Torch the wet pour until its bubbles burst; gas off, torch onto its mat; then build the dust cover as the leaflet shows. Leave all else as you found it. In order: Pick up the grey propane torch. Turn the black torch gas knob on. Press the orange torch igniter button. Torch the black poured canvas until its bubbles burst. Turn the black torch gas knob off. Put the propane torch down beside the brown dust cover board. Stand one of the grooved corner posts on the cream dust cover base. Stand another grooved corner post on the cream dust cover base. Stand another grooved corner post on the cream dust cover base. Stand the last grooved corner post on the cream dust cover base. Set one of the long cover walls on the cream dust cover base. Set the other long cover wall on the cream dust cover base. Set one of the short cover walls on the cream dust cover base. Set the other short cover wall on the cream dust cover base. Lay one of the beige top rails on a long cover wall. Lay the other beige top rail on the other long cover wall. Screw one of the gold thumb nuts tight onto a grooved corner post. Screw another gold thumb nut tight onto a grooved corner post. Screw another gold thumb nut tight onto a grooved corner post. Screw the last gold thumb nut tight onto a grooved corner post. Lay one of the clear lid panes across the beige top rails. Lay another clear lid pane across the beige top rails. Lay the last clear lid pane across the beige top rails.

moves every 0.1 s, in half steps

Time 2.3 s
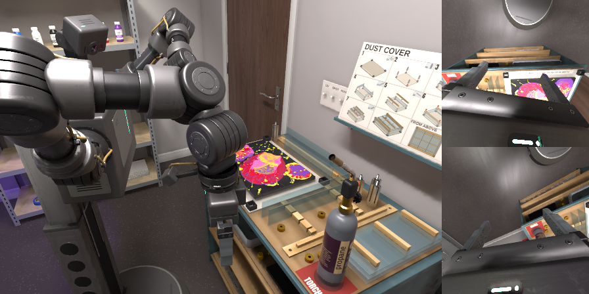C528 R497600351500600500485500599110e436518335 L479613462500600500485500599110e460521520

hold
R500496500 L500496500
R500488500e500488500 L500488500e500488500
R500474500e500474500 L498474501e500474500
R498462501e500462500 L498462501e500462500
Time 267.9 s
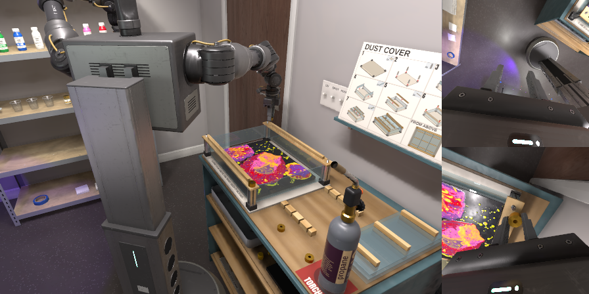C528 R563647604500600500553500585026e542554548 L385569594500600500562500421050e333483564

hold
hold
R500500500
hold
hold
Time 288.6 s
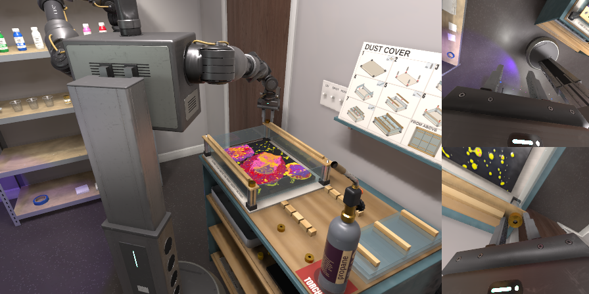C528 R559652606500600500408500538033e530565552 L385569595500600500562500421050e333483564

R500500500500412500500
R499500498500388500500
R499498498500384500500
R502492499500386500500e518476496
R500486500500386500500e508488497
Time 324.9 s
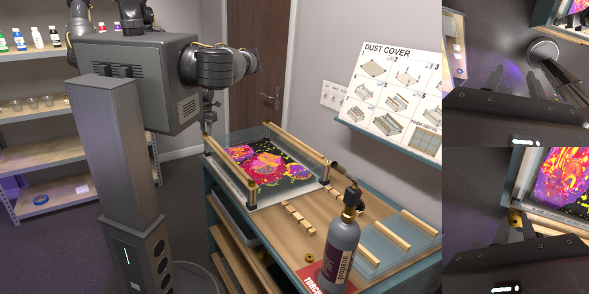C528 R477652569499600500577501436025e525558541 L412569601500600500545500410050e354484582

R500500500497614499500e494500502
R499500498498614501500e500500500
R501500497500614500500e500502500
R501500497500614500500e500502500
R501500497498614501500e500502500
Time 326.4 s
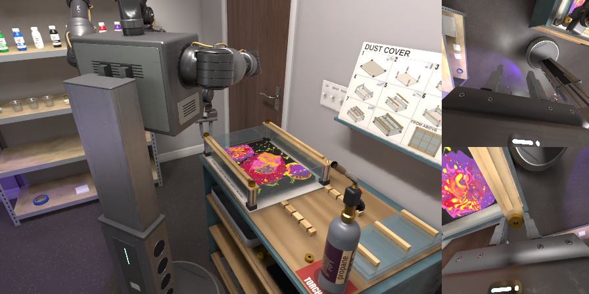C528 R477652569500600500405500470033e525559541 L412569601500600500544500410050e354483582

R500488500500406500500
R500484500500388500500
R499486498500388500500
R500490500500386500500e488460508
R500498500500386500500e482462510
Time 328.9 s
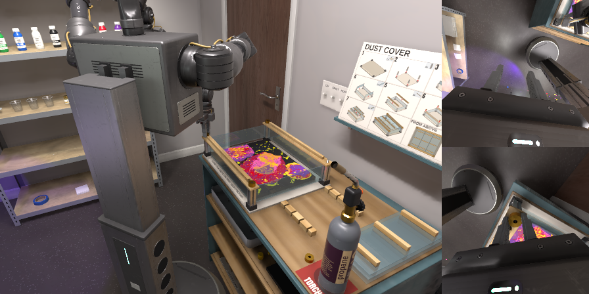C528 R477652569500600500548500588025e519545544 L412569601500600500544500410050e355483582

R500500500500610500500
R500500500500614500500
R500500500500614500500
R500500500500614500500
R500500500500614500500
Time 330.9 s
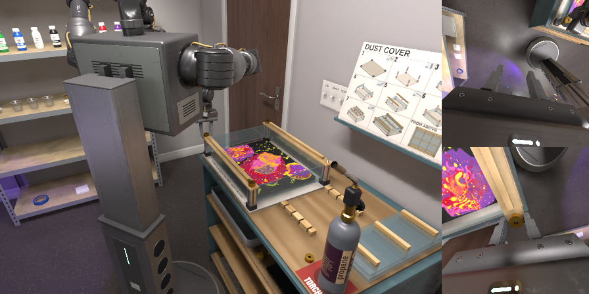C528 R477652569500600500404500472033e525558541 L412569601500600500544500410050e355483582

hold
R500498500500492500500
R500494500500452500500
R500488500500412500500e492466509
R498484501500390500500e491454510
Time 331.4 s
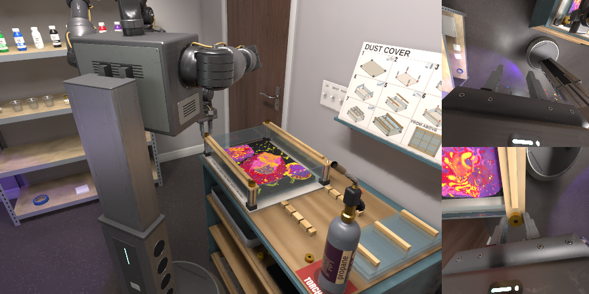C528 R477651569500600500423500436033e524555542 L412569601500600500544500410050e355483581

R499486498500388500500
R500490500500386500500
R500496500500386500500
R500500500500386500500e483464506
R500500500500386500500
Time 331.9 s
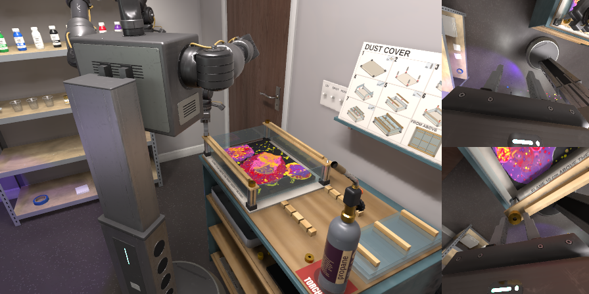C528 R477649569500600500517500401033e521546543 L412569601500600500544500410050e355483581

R502498499500386500500
R499498498500386500500e489480504
R500500500500386500500e492490503
R502502499500386500500e498500501
R500506500500388500500e500506500 Le500502500
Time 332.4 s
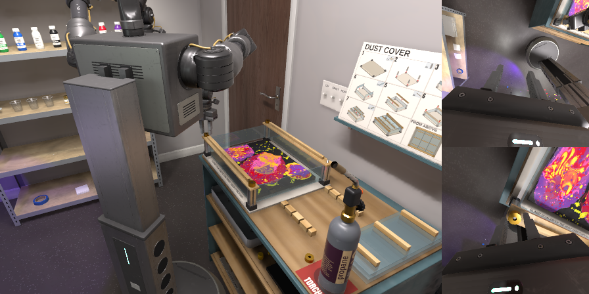C528 R477649569500600500594500465033e518541544 L412569601500600500544500410050e355484581

R500510500501388502500e503510501
R500514500501386502500e504516499
R500514500500386500500e501520497
R500510500500386500500e498510501 Le502500499
R500504500500386500500e502504499 Le504500499
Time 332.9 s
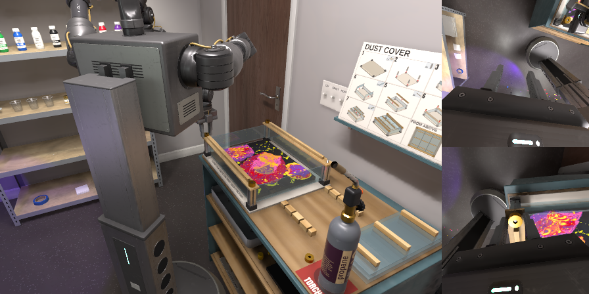C528 R477652569500600499578500563033e518545544 L412569601500600500545500410050e355483582

R500500500502386499500e500498500 Le500500500
R499498498500394500483e500502500
R502498499500432500500
hold
hold
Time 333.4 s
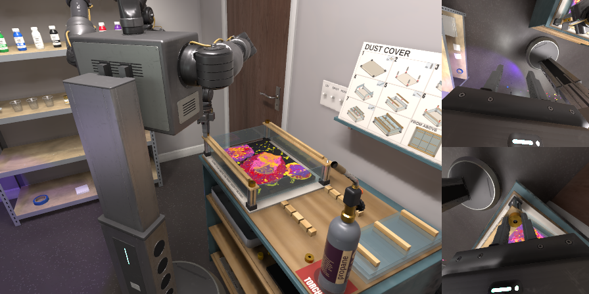C528 R477652569500600500528500596025e518544544 L412569601500600500545500410050e355483582

R499502498500500500500
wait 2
R500502500500546500500
R500502500500592500500
R500502500501614502500
R500502500501616502500
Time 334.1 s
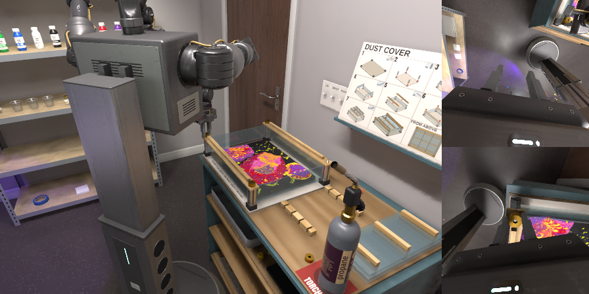C528 R477652569500600500579500561025e521549543 L412569601500600500544500410050e355483582

R500502500500616500500
R500502500500614500500
R500502500500614500500
R500502500500614500500e507524496
R500502500500614500500
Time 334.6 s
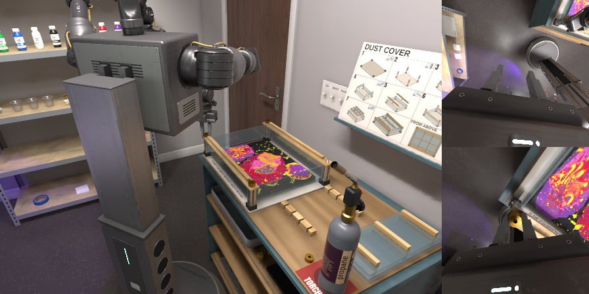C528 R477652569500600500593500463025e524557541 L412569601500600500544500410050e355483582

R502502499500614500500e500508500
R502502499500614500500
R502502499500612500500e498500501
R502502499499614498500e498492501
R502502499499614498500e498496501
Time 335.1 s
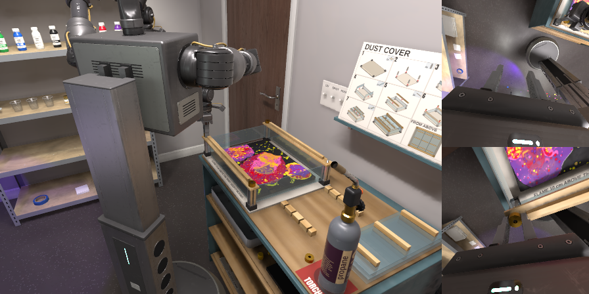C528 R477652569499600500515500401025e525558541 L412569601500600500545500410050e355483582

R502502499499614498500e498500501
R502502499499614498500e496502501
R502502499497614499500e496500501
R501502497498614501500e498504501
R501502497500614500500e498498501
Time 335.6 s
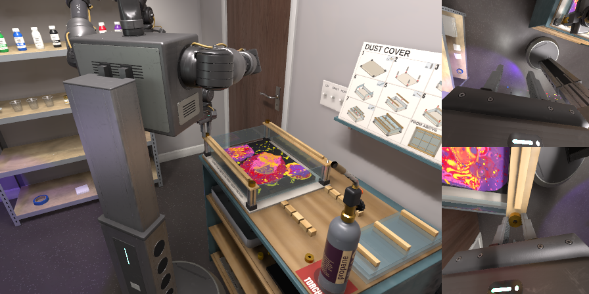C528 R477652569500600501422500437025e525558541 L412569601500600500544500410050e355483581

R501502497499606498510
R501502497498568501508e498506501
R501502497498526501500
hold
R500498500500492500500
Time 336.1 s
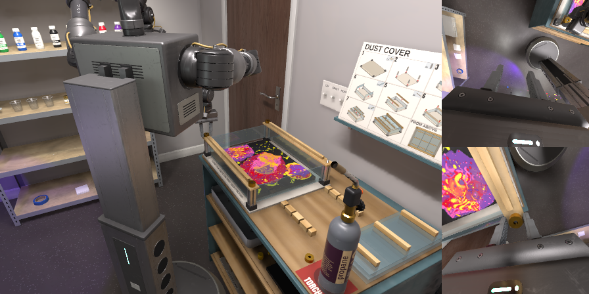C528 R477653569500600500404500472033e525559541 L412569601500600500544500410050e355483581

R500492500500454500500
R500486500500412500500
R498484501500390500500
R499486498500386500500e492456507
R500490500500384500500
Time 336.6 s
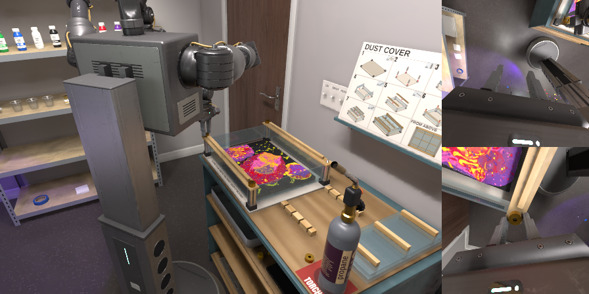C528 R477649569500600500456500410033e523552542 L412569601500600500544500410050e355483582

R500494500500386500500
R500500500500386500500
R500500500500386500500e485466507
R500500500500386500500 Le499504498
R500498500500386500500
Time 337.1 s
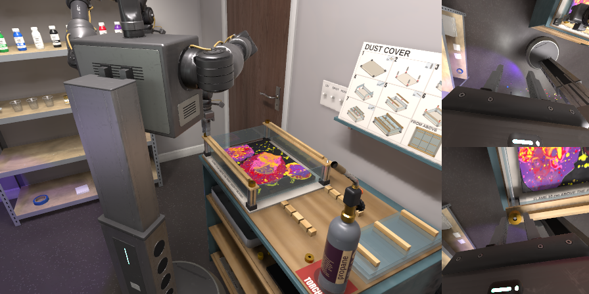C528 R477649569500600500556500417033e519543544 L412569601500600500544500410050e354484581

R500496500501388502500e494488500
R501504497500388500500e504508501
R502506499500388500500e501506502
R502512499500386500500e498510501
R500516500501386502500e503516501
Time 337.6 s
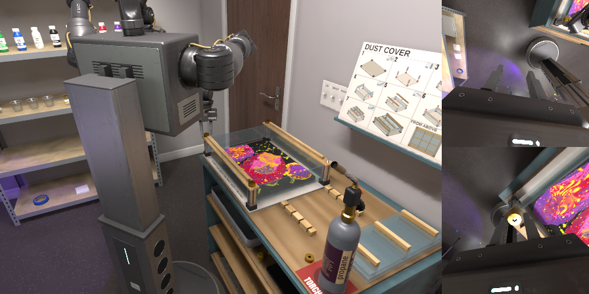C528 R477651569500600500600500505033e518542544 L412570601500600500545500410050e355484582

R498514501501386502500e500512500
R500508500500386500500e500510500 Le501496502
R499504498500386500500e504514499
R500500500500386500500
R500500500500394500483e499500498
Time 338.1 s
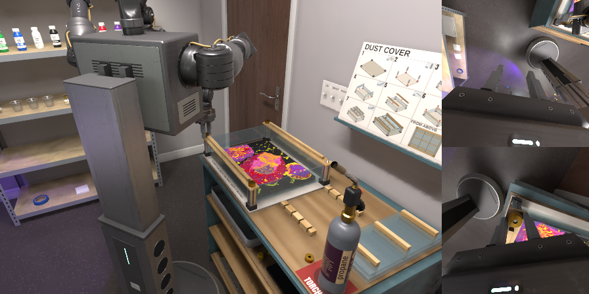C528 R477652569500600500547500589033e518544544 L412569601500600500545500410050e355483582

R500500500500432500500
hold
hold
R500498500500508500500
R500498500500546500500
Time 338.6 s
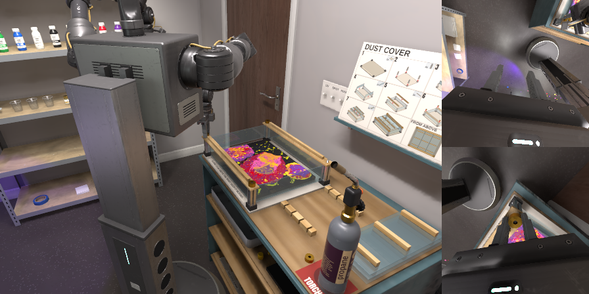C528 R477653569500600499533500594026e518545544 L412569601500600500544500410050e354484581

R500498500502588499500
R500498500500610500500
R501500497500614500500
R501500497500612500500
R500500500500612500500
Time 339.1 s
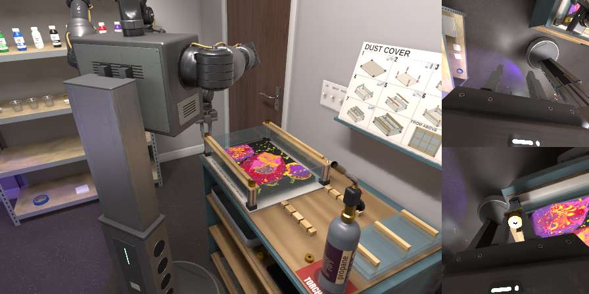C528 R477653569500600500597500524025e523553542 L412569601500600500545500410050e354484581

R500498500500614500500
R500498500500614500500
R502500499500614500500e506518494
R502500499500614500500e498504501
R499500498499614498500e498494501
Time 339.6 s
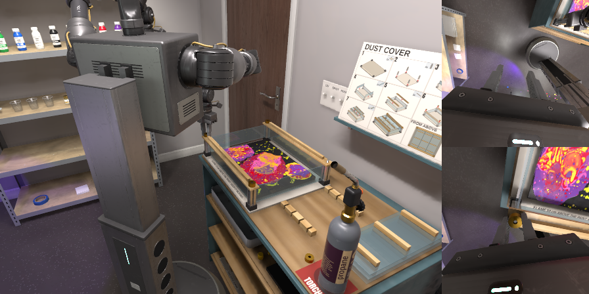C528 R477653569499600500570500428025e525559541 L412569601500600500545500410050e355483582

R499498498499614498500e498500501
R500498500499614498500e496496501
R502498499500614500500
R501498497500614500500e500500500
R501498497500614500500e500500500
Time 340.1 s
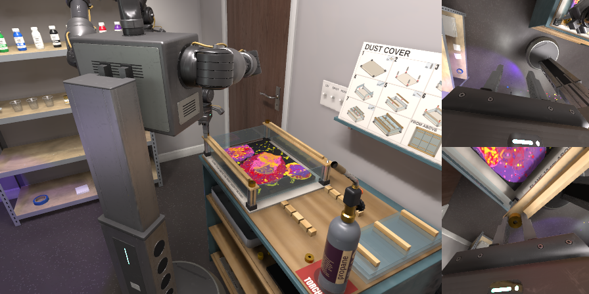C528 R477653569500600501474501404025e525559541 L412569601500600500545500410050e355483582

R500498500497614499500e496494501
R500500500497614499500e496496501
R501498497498614501500e497494503
R501498497500606500510
R501498497500568500508
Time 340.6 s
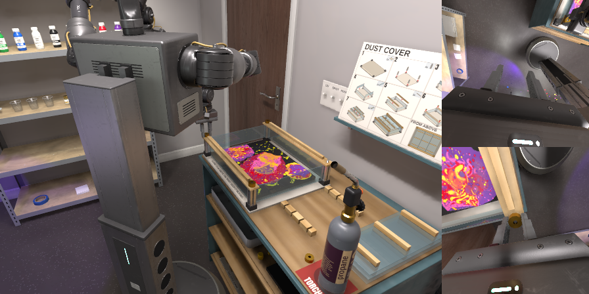C528 R477653569500600501405500468025e525559541 L412569601500600500545500410050e355483582

R499500498498526501500
hold
hold
R500500500
hold
hold
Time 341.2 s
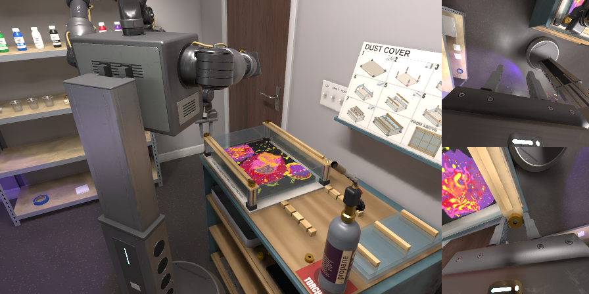C528 R477653569499600500404499473033e525561540 L412569601500600500544500410050e355483582

hold
R500492500502454499500e498480505
R500484500502408499500e493458511
R500480500500388500500
R500484500500386500500
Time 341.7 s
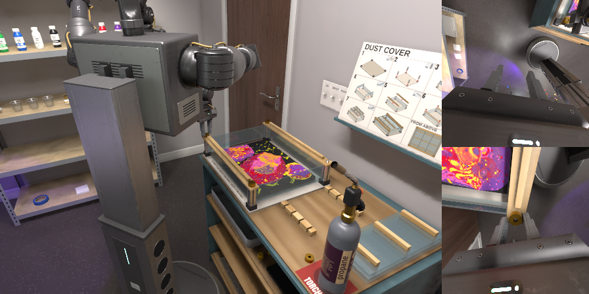C528 R477650569500600500438500421033e524554542 L412569601500600500544500410050e355483582

R500490500500386500500
R499496498500386500500
R499500498500386500500e484466508
R500500500500386500500
R500498500500386500500
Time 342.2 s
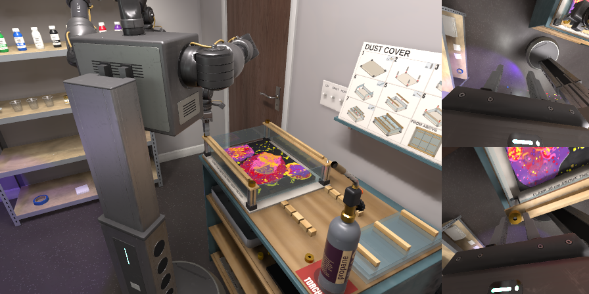C528 R477649569500600500537500407033e521545544 L412569601500600500544500410050e355483582

R500498500500386500500
R500500500500386500500
R502502499500386500500e491486503
R502506499500388500500e501506502
R500512500501386502500e506518500
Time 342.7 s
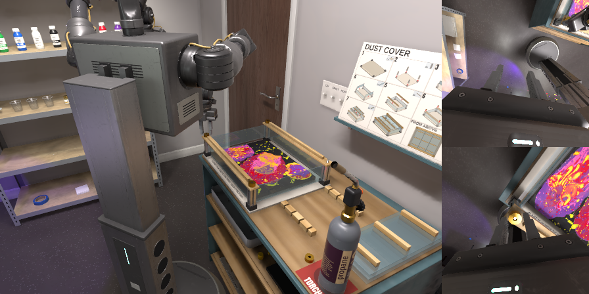C528 R477650569500600500599500484033e518542544 L412569601500600500545500410050e355483582

R500516500501386502500e503518501
R500516500500386500500e500516500 Le500500500
R499510498500386500500e500514500
R500504500500386500500e498504501
R500500500500386500500e502498499
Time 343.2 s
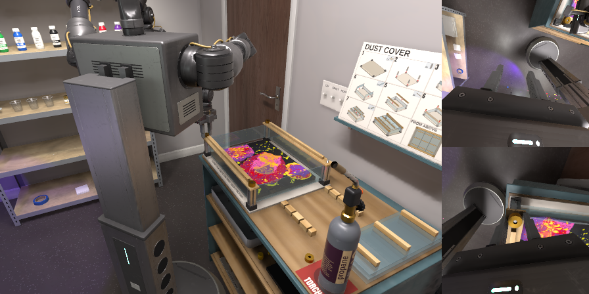C528 R477653569500600500563500577033e518545544 L412569601500600500544500410050e355483582

R500498500500394500483e502500499 Le502502499
R500498500501434502500
R500500500501474502500
R501504497
R502504499499508498500
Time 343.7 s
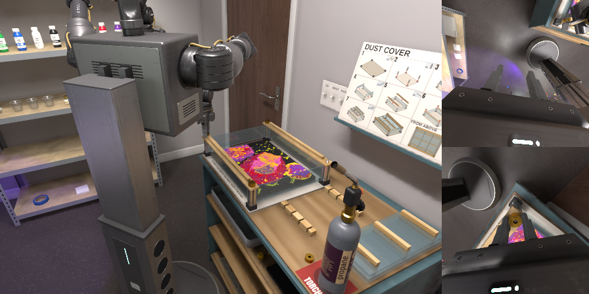C528 R477652569500600500528500596026e518544544 L412569601500600500545500410050e355484582

R502504499499548498500
R501504497500590500500
R501504497500612500500
R502504499500616500500
R502504499500616500500
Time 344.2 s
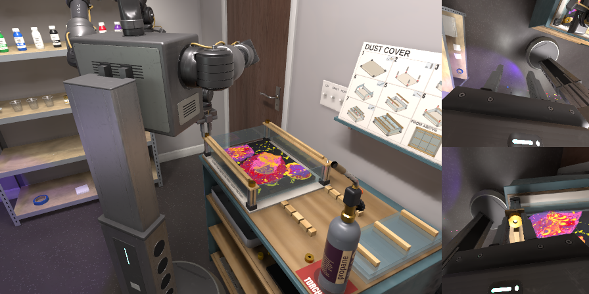C528 R477652569500600500590500545025e521551543 L412569601500600500545500410050e354484582

R502504499500616500500
R501504497500616500500
R501504497500616500500
R502504499500618500500e504524494
R502504499498616501500e501508497
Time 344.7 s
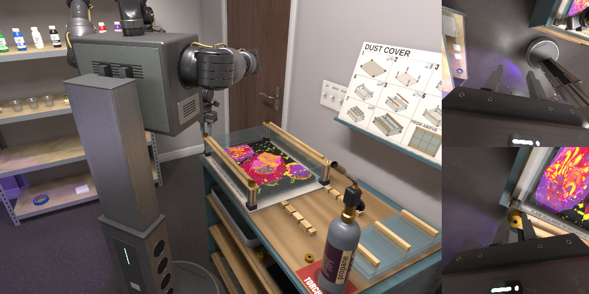C528 R477652569500600500584500446025e524558541 L412569601500600500544500410050e355483582

R499504498500618500500e501508497
R499504498500616500500e498504501
R499504498500618500500e500498500
R500504500498618501500e498500501
R500504500500616500500e498502501
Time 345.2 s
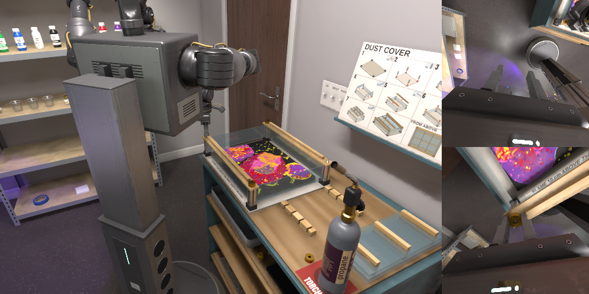C528 R477652569500600500495500400025e524558541 L412569601500600500544500410050e355483582

R499504498500616500500e498504501
R499504498500616500500e498502501
R500504500500616500500e501506497
R502504499500618500500e500500500
R502504499500608500510
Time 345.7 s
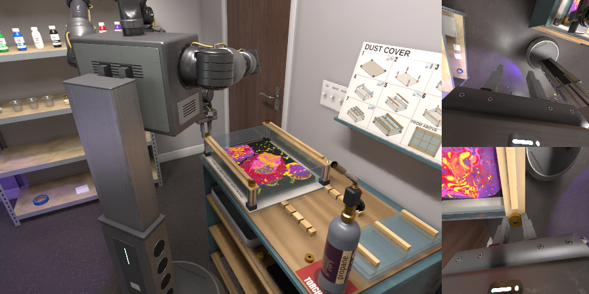C528 R477652569500600500412500453025e524559541 L412569601500600500544500410050e355483582

R500504500500572500508e503506497
hold
hold
R499498498500492500500
R499492498500452500500
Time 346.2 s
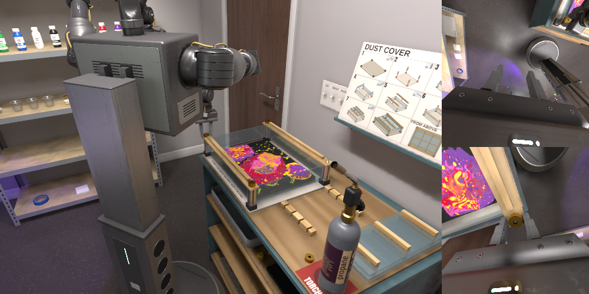C528 R477653569500600500406500466033e524559541 L412569601500600500544500410050e355483582

R499486498500408500500
R500482500500386500500e494456508
R500482500500380500500e491452510
R500490500500380500500e488460508
R502496499500382500500e489466506
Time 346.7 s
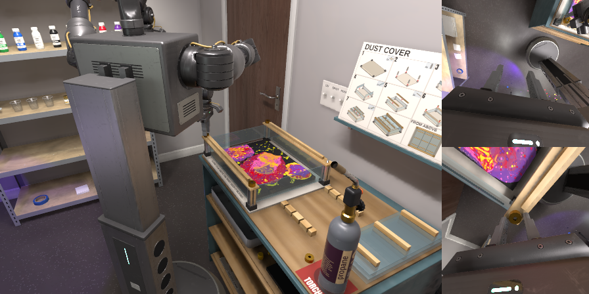C528 R477649569500600500481500402033e523549543 L412569601500600500545500410050e355483582

R500498500500380500500
R500500500500380500500
R500500500500380500500e482468508
R500500500500382500500e487476505 Le500502500
R500498500500382500500
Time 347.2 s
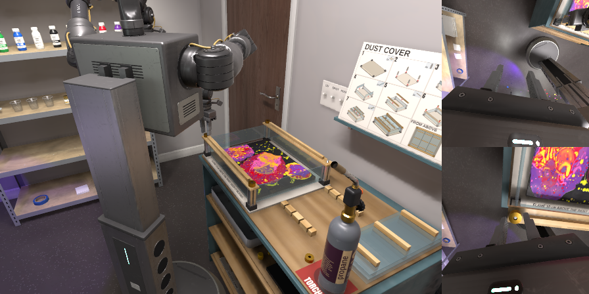C528 R477649569500600500578500437033e518542544 L412569601500600500544500410050e355484582

R502502499500380500500e500498500 Le500498500
R500514500501380502500e506520498
R501526497501388502483e502526499 Le500500500
R502520499500430500500e496516501
R500508500500472500500e496504501
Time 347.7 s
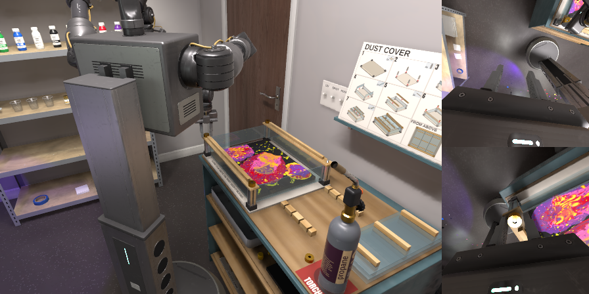C528 R477653569500600500598500518027e518544544 L412569601500600500544500410050e355483582

hold
hold
hold
hold
hold
R500500500500542500500
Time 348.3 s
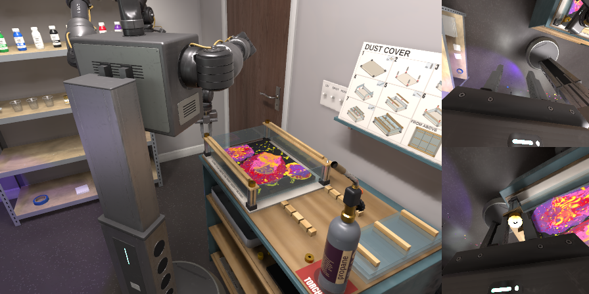C528 R477653569500600500599500516026e518544544 L412569601500600500544500410050e354484582

R500500500500584500500
R500500500500602500500
R500500500500598500500
R500500500500580500500
R500500500500556500500
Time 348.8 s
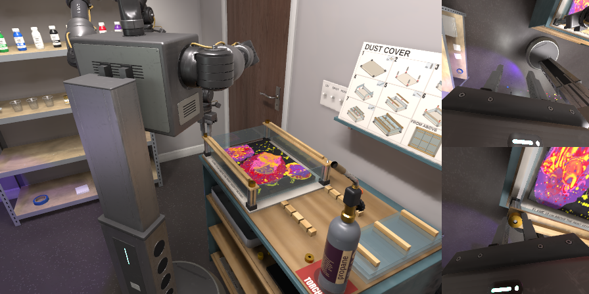C528 R477653569500600499580500440026e521551543 L412569601500600500544500410050e354484582

R502500499500544500500e504504499
R502500499502542499500
R502500499502542499500
R502498499500542500500
R502498499500540500500
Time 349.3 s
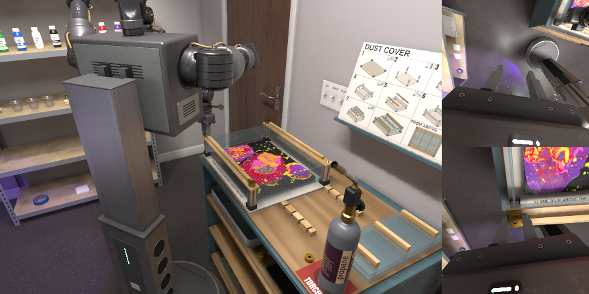C528 R477653569500600500552500414026e523554542 L412569601500600500545500410050e354484582

R502500499500542500500
R502500499500542500500
R502500499502542499500
R502500499502542499500
R502500499500540500500
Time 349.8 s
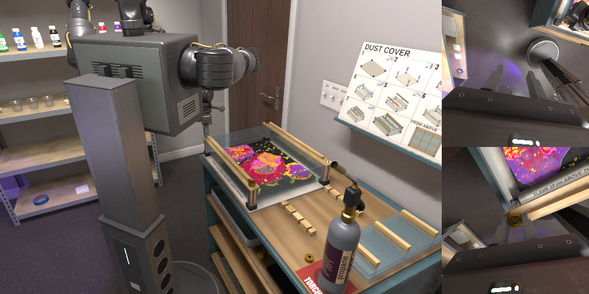C528 R477653569500600500517500401026e523557542 L412569601500600500545500410050e354484581

R502500499500486500500
R501500497500472500500
hold
hold
hold
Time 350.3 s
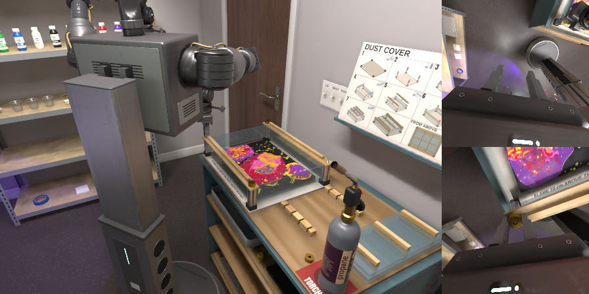C528 R477653569500600500526500403026e524557542 L412569601500600500544500410050e355484582

R499500498500508500500
R499500498500514500500
hold
R499500498498508501500
hold
